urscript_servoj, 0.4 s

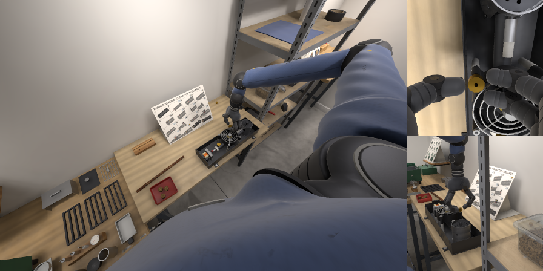R joints 86 65 -113 111 -66 -11 -56, 612 -461 952, 0 0 -100, -99 -16 0, 24, tips 0 -24 159, 15 23 160, -15 22 160. Torso joints 919. Base. Head -24 55. Camera 122 -39 1724, 52 -23 -82, -41 -91 0
servoj([1.5023, 1.1413, -1.9667, 1.9312, -1.1465, -0.1900, -0.9786])
rq_move(215)
set_thumb([0.000, -0.024, 0.159])
set_index([0.015, 0.023, 0.160])
set_middle([-0.015, 0.022, 0.160])
set_torso([0.919])
set_base([0.000, 0.000, 0.0000])
set_head([-0.4173, 0.9567])

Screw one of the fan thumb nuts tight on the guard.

servoj([1.5523, 1.1349, -2.0344, 1.9396, -1.1169, -0.1841, -1.7605])
set_thumb([0.000, -0.025, 0.158])
set_base([0.000, 0.000, 0.0004])
